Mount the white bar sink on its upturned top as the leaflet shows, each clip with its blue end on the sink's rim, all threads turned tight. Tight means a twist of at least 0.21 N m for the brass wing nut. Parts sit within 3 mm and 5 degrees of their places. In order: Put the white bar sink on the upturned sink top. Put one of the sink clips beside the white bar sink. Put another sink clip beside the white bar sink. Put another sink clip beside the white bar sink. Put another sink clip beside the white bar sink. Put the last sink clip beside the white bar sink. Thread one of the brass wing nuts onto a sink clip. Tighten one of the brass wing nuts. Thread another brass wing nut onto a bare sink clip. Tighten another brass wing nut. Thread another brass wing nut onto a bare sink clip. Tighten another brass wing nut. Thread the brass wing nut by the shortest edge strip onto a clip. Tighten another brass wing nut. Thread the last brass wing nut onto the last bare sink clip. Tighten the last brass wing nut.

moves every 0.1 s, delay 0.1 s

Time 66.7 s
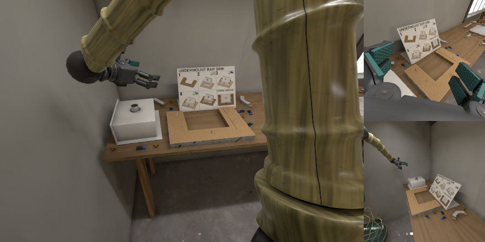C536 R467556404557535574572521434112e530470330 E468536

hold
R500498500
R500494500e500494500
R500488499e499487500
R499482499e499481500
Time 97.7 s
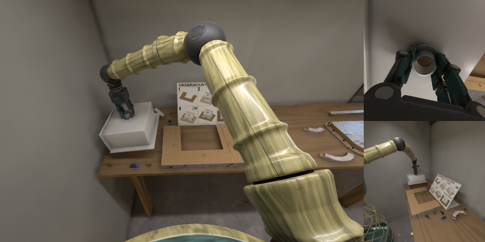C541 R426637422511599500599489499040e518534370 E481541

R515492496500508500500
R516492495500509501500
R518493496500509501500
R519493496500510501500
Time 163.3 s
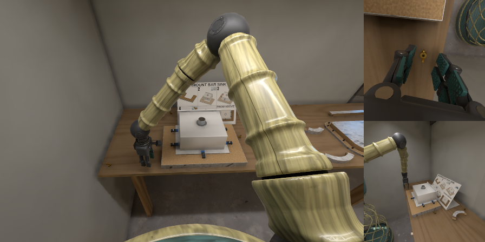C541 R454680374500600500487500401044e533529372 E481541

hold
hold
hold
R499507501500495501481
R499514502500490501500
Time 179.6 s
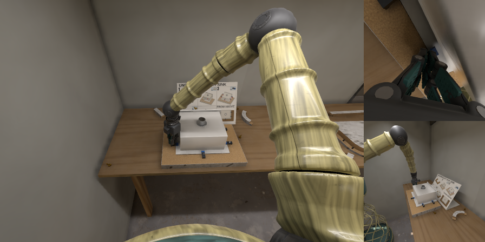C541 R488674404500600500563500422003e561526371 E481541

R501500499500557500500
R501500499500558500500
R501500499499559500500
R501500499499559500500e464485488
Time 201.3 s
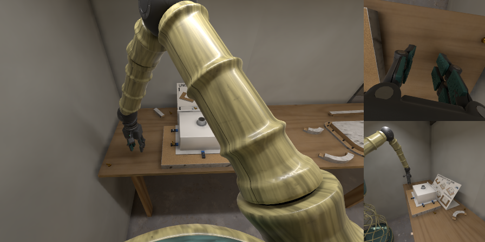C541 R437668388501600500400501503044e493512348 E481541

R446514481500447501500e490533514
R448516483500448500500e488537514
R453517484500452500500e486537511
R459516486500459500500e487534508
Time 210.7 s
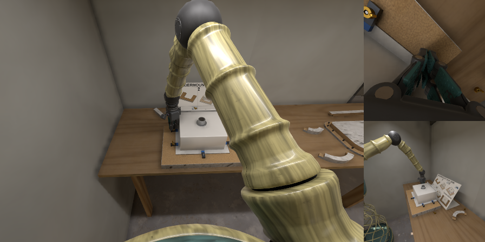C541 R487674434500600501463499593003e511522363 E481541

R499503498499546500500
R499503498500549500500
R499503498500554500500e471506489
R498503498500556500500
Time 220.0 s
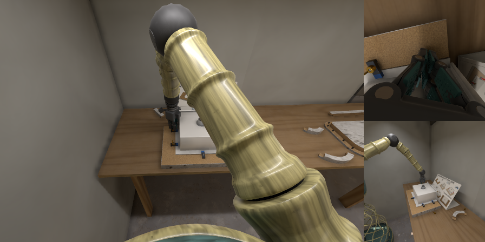C541 R487675434500600500555500584003e494524357 E481541

R499500499500517499500
hold
hold
R499500500499499500511
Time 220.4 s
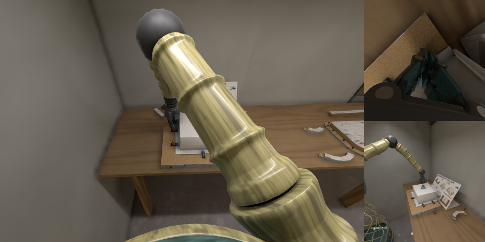C541 R487674434500600501582499558003e488526354 E481541

hold
hold
hold
hold
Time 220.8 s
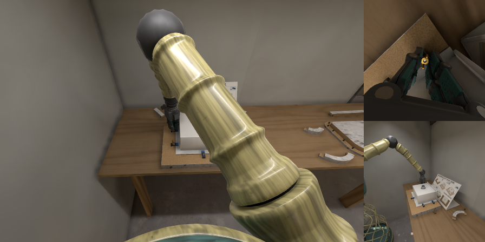C541 R487674434500600500581500558017e488526354 E481541

R500495499
R500488499500499500500
R500488499500482500500
R500495499500458500500
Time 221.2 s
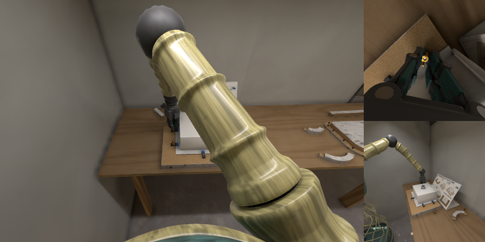C541 R487671434500600500579500562017e488524353 E481541

R501499501500445500500
R501500501500442500500
R500500500500441500500
R500499499500441500500
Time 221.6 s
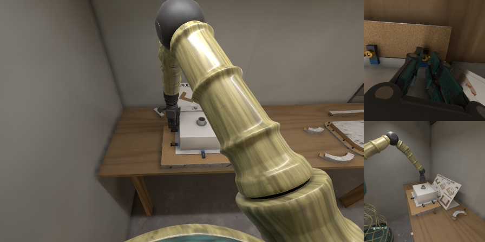C541 R487671434501600500508500600017e499520357 E481541

R500499499500441500500e539497514
R500500500500441501500
R501500500500442501500
R500500500500442500500
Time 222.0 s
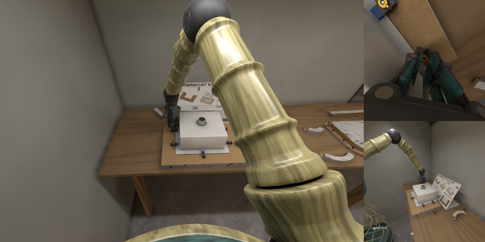C541 R487671434500600500427499568017e516519363 E481541

R499499499500441500500
R499499499500441500500
R500500500500442500500e536511512
R501501500500442500500
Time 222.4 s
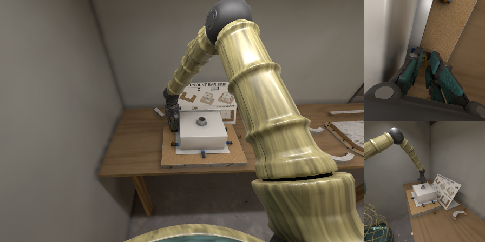C541 R487670434500600500401500485017e531521368 E481541

R501500500500442500500
R499499499500441500500
R499500499500441500500e532517509
R500500500500442500500
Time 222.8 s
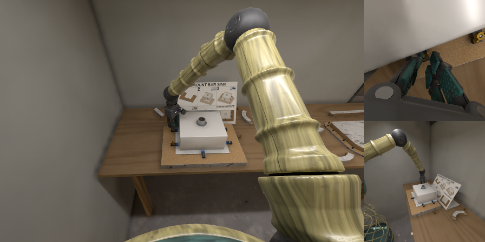C541 R487671434500600500450499414017e545527372 E481541

R501500500500442500500
R500500499500443500500e526518506
R499500499500445500500
R499500500500446500500
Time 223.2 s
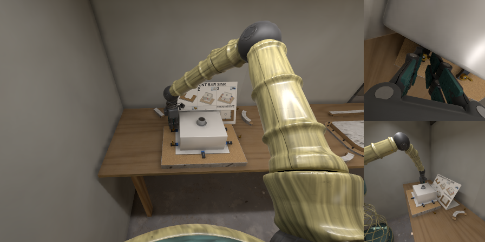C541 R487671434500600499534499406017e557534375 E481541

R499500500500446501500e522519504
R500500499500447500500e525522504
R501500499500447500500
R500500500500446500500
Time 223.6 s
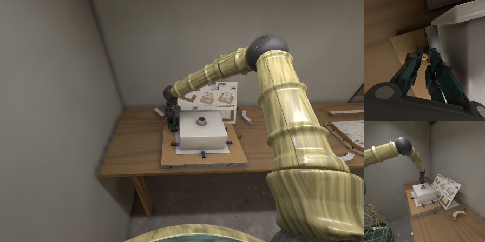C541 R487670434500600500592499460017e567543377 E481541

R499500500500446500500e513514502
R498500499500447500500e516519502
R500501499500448500500e526535503
R501506500500465500500e522536503
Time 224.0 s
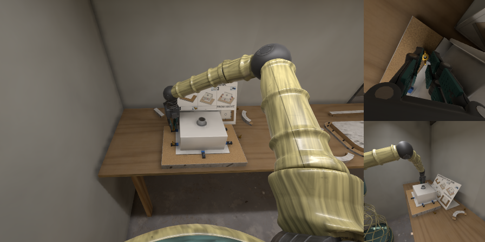C541 R487670434501600500592499540017e573550378 E481541

R501512501500487501500e509522502
R499510499e501508501
R498503498500500500500e500501500
R499499499
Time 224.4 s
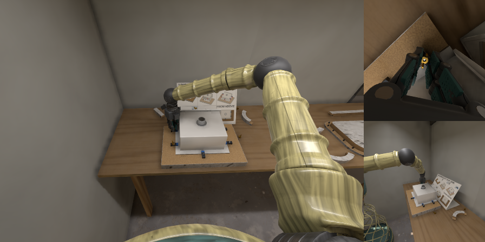C541 R487674433500600500581500558017e578560378 E481541

hold
hold
hold
R499499499500500500483
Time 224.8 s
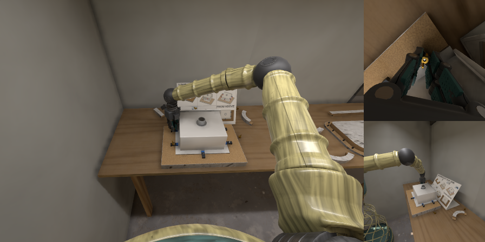C541 R487674434500600500581500558017e578560379 E481541

hold
hold
hold
hold
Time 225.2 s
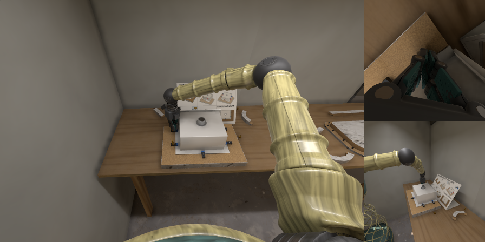C541 R487674434500600500581500558003e578560379 E481541

hold
R499500499500508500500e494492500
R498500499500529500500e476466498
R499500499500547500500e470460497
R499500500500553499500
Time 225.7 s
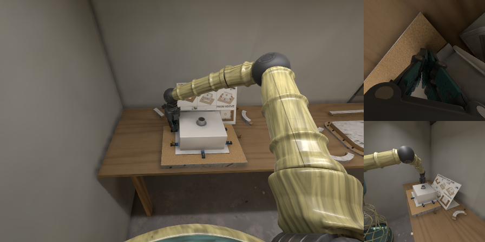C541 R487674434500600499591501542003e573554378 E481541

R499500500500554499500
R500499500500554500500
R500499500500554500500e486487498
R500499500500554500500
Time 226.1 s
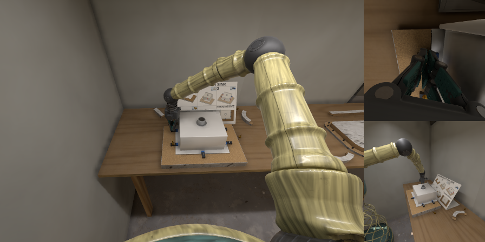C541 R487674434500600500593500463003e565544377 E481541

R500499500500554500500
R500499500499554500500
R500499499499555500500e480485496
R500499499500557499500
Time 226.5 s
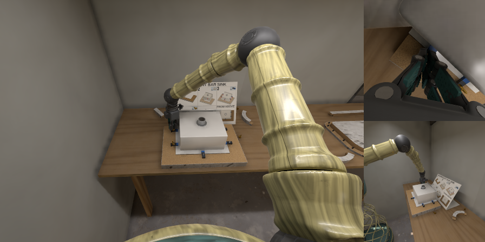C541 R487674434499600499536500407003e557537376 E481541

R500499499500558499500
R500499499499559500500e473484493
R500499499499559500500
R500499498499559499500e469486492
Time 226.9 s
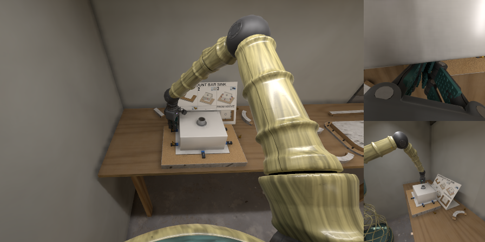C541 R487674434499600500451499413003e546530374 E481541

R500499498500559499500
R500499498499559499500
R500499498499559499500
R499499498499559500500
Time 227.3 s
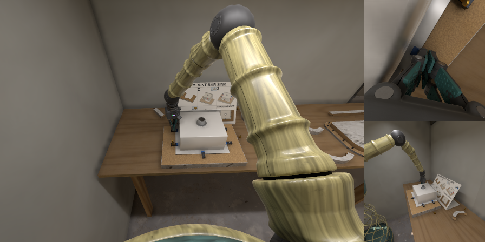C541 R487674434499600500401499484003e532525370 E481541

R499499498499558500500e467494489
R499499498499558500500
R499499498499559500500
R499499498499559500500e466500488
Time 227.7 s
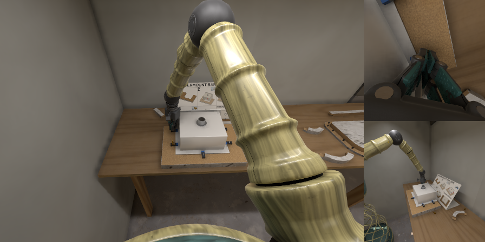C541 R487674434499600501425499567003e517522365 E481541

R498499498499559500500
R498499499500559500500
R498499499500559499500e465505487
R498499499500559499500
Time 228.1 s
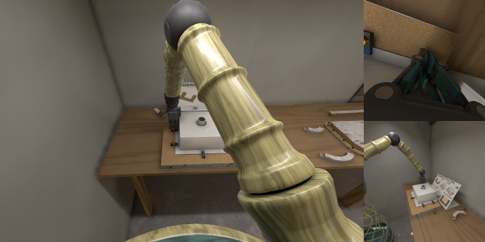C541 R487674434499600500506500600003e502522360 E481541

R498499499500559500500
R498499500500547500500
R498499500500524499500
hold
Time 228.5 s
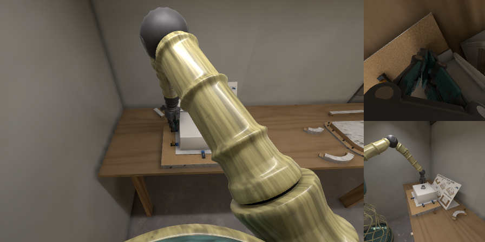C541 R487675434500600500578500563003e489526355 E481541

hold
R499499500500499500511
hold
hold
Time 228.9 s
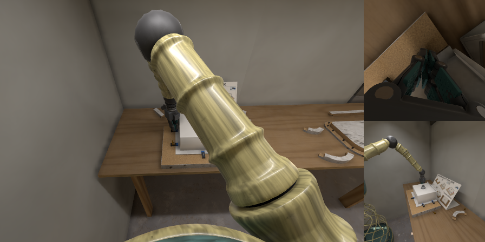C541 R487674434501600501581499558007e487526354 E481541

hold
hold
R500494500
R500488499500497500500
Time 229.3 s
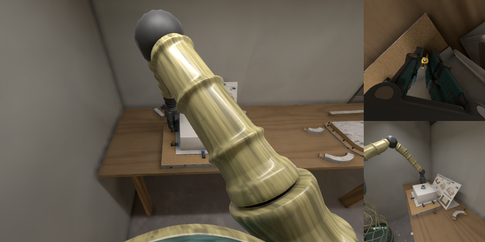C541 R487674434501600500581499558017e487526354 E481541

R500490499500478500500
R500496499500455500500
R501500500500443500500
R501500500499441500500
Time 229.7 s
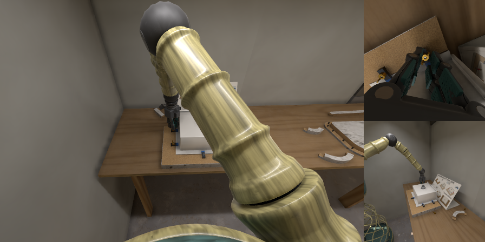C541 R487671434501600501557499582017e493522355 E481541

R500500500499441500500e538495515
R499499500500441500500
R500499500500442500500
R500499500500442500500
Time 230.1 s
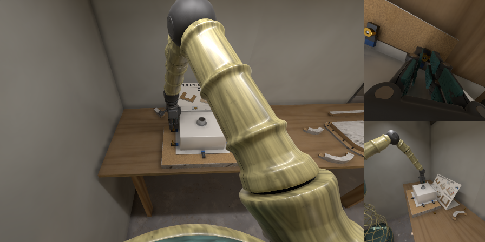C541 R487671434500600500470500595017e508519361 E481541

R500500500500441501500
R500500499500441501500e540504513
R500500500500442500500
R500500500500442500500
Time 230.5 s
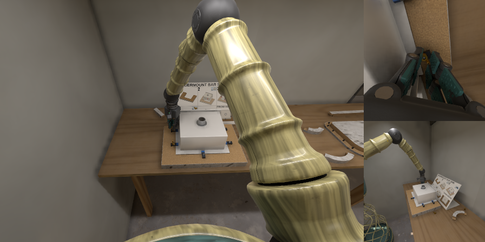C541 R487671434499600500407499536017e524520366 E481541

R499500499500441500500e537510512
R500500499500441500500
R501500500500442500500
R500500500500442500500
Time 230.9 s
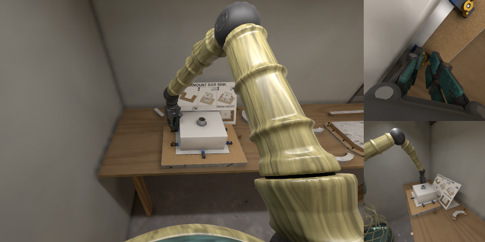C541 R487671434500600500414499450017e539524371 E481541

R499500500500441500500e532517508
R499499500500441500500
R500500499500443500500
R500500499500444500500e526517506
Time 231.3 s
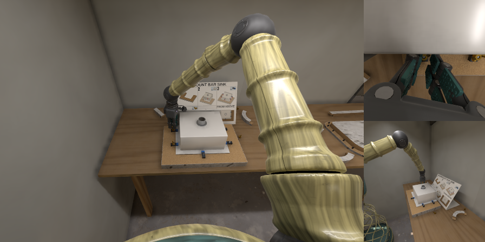C541 R487671434500600499485499401017e552531374 E481541

R500500500500445500500
R500500500500446501500
R499500499500446501500e523520504
R500500499500446500500e523522504
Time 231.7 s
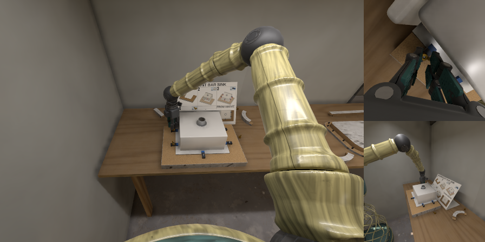C541 R487671434500600499564500423017e562539376 E481541

R500500500500447500500
R499500500500447500500e513514502
R499500499501447500500
R499500499500446500500e518521502
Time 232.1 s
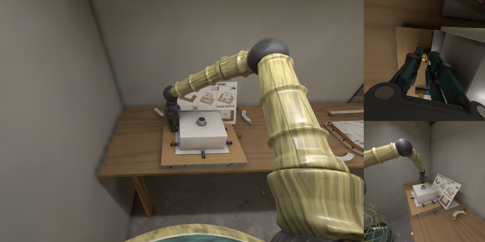C541 R487671434500600499600500494017e570546377 E481541

R500500499500450500500e528538503
R501508500500469500500e520535503
R501513501e506519502
R499508500
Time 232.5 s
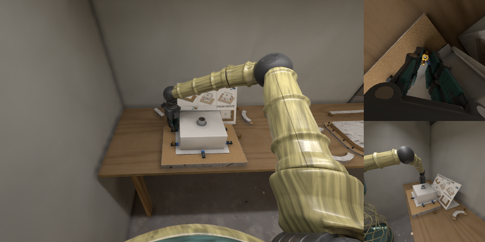C541 R487672434500600500582500557017e578558378 E481541

R498502498
hold
hold
hold
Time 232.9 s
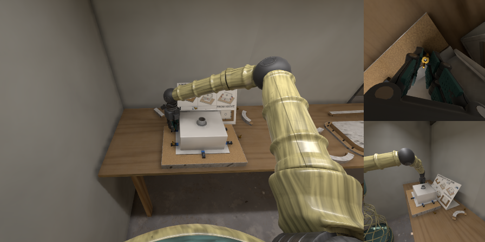C541 R487674434500600500581500558017e578560379 E481541

R499500500
R499499499500500500483
hold
R500500500
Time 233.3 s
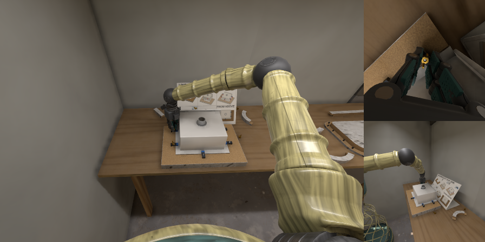C541 R487674434500600500581500558016e578560379 E481541

hold
hold
hold
R498500499500512500500e489486500
R498500499500533500500e476466498
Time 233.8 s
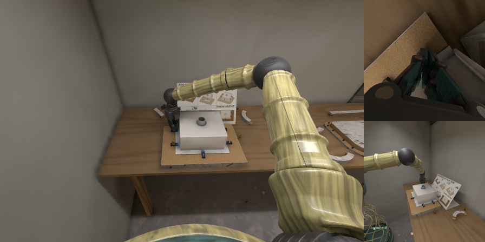C541 R487674434500600500581500558003e578560379 E481541

R499500500500548500500
R499500500500553500500
R499500500500553500500
R499500500500553500500
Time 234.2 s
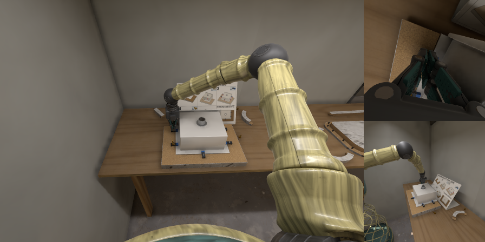C541 R487674434500600500600500499003e570549378 E481541

R499500500500554500500e486487498
R499500500499554500500
R500500500499553500500
R500500499500554500500e483485497
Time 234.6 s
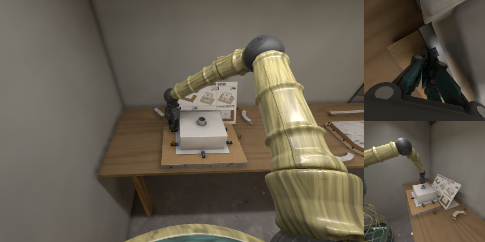C541 R487674434500600500568500427003e564542377 E481541

R500500499500555500500
R500500499499556500500
R500500499499556500500e476484495
R500500499500556499500
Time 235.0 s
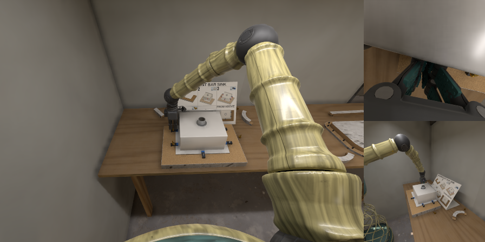C541 R487674434499600500491500400003e555536376 E481541

R500500498500556499500e473485494
R500500498499556500500
R500500498499556500500
R500500498499556500500
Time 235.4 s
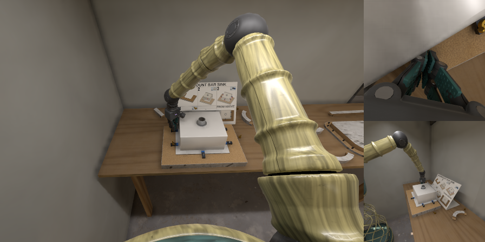C541 R487675434499600500419499441003e544529373 E481541

R499500498499555499500
R499500498499555499500
R499500498499556500500e467493490
R499500498499556500500
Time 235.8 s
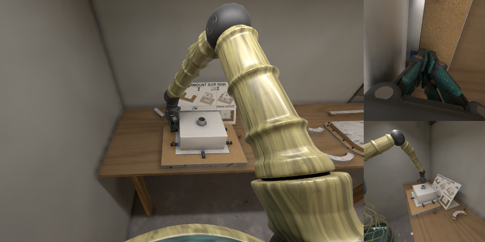C541 R487675434499600501402499521003e529524369 E481541

R499500498499556500500
R499500498499556500500e468498490
R499500498499555500500
R499500498499555500500
